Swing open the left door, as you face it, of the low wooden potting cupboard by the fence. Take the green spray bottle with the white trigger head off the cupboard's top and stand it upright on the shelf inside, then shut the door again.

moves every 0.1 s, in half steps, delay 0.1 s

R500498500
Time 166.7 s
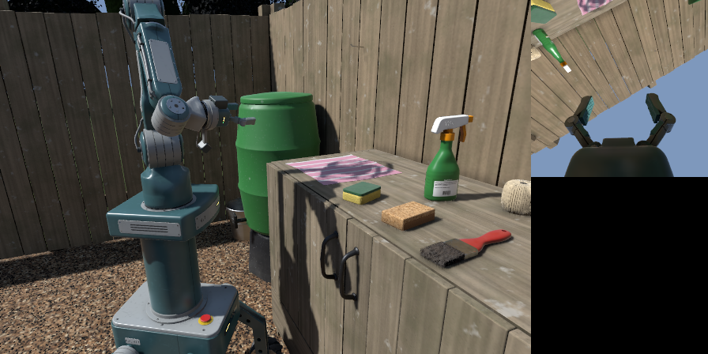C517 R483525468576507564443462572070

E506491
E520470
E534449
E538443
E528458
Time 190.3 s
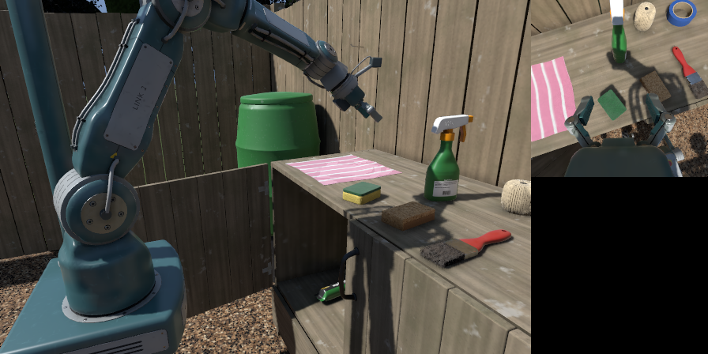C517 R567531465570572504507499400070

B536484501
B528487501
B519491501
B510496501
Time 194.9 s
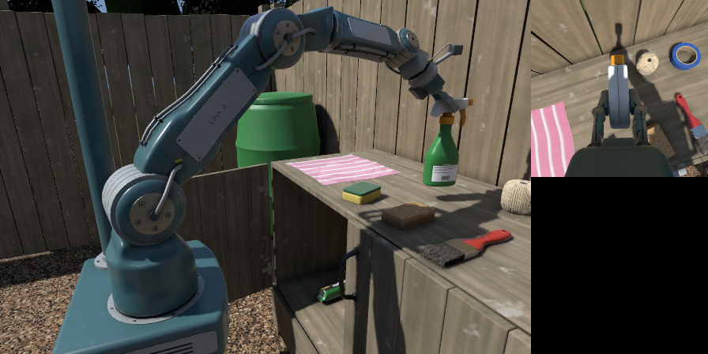C517 R611524467570571505507500400024

R426464487
R405480486
R393490486
R389494485
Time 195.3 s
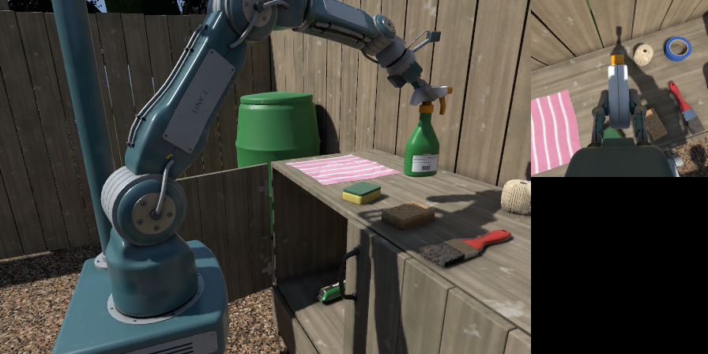C517 R595518465571570505507500400024

R389496485
R389496485
R388494487
R389494485
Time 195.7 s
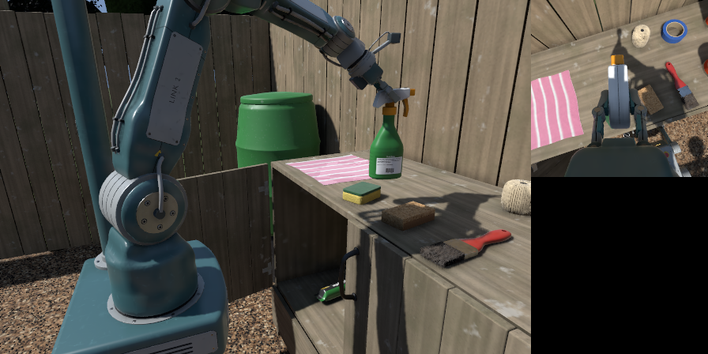C517 R571518463571571505507500400024

R391494486
R391494486
R388496487
R392506488
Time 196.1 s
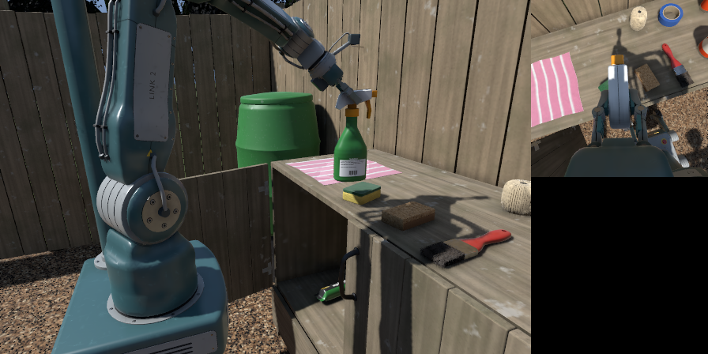C517 R547518460571571505507500400024

R397520492
R411542499500498500500
R430564508
R451584515500498500500
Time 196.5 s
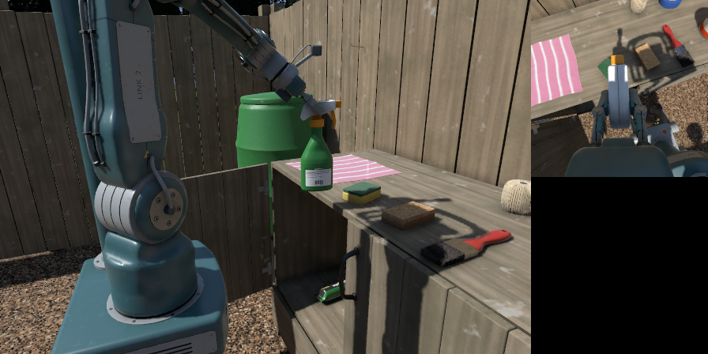C517 R527525460571570506508500400024

R466596518500496500500
R476602519
R478602520499498502500
R480602521499496502500
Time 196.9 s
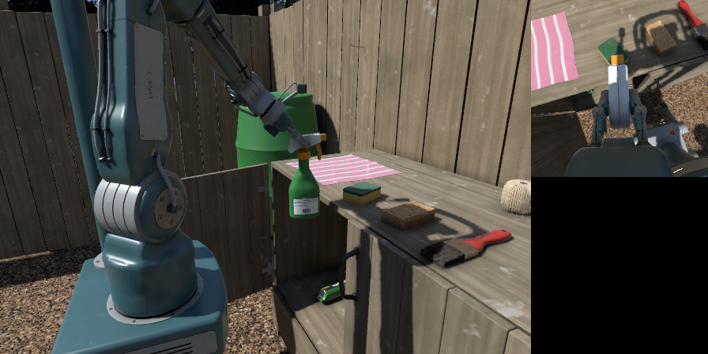C517 R520547464571570508510500401024

R480602521
R480602521499496502500
R481602519
R481602519498498499500
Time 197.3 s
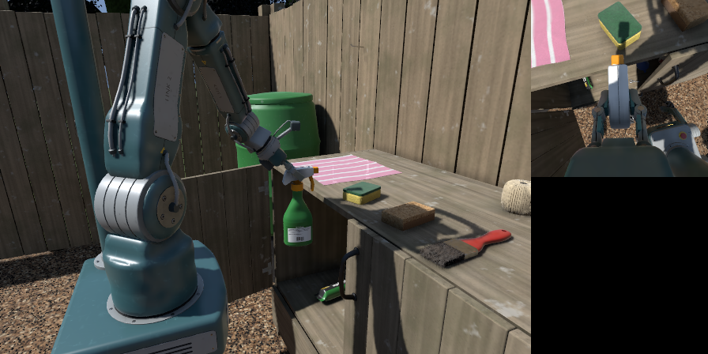C517 R516570469570571510513501401024

R480602521498496499500
R480600521
R480600521500498500500
R480600521500496500500
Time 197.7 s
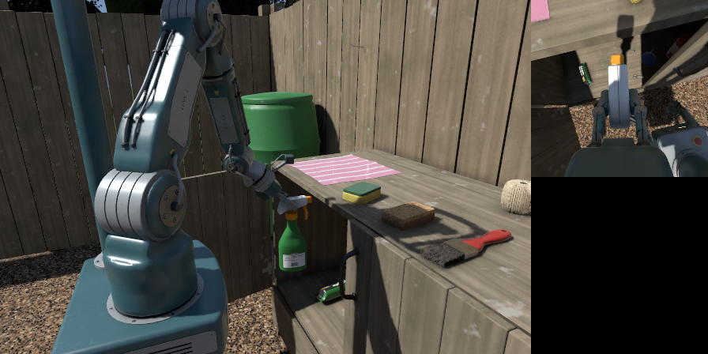C517 R512593474570570511515500401024

R481602519
R486602523500496500500
R492600525500496500500
R502596530499496502500
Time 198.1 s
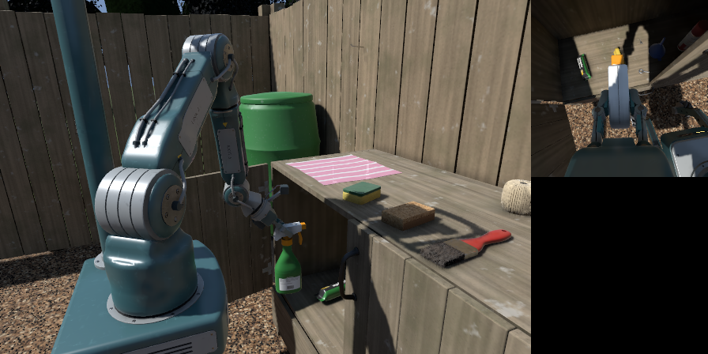C517 R509617479570570513518501402024

R519592538498494499500
R536586544498494499500
R550576547500492500500
R563562551500492500500
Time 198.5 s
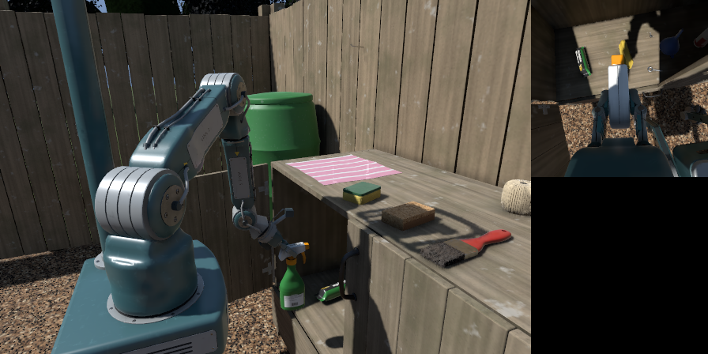C517 R514637488569571515522500402024

R575552553500492500500
R580544555500492500500
R583540554500490500500
R584538556501490498500
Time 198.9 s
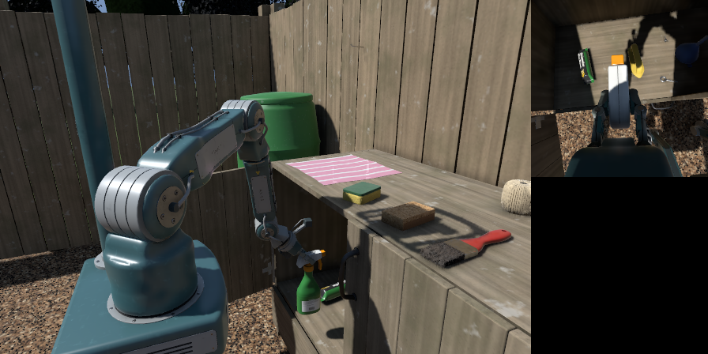C517 R529651500568571519528500404024

R584538556501492498500
R576538549501492498500
R565538539500494500500
R547538529500496500500
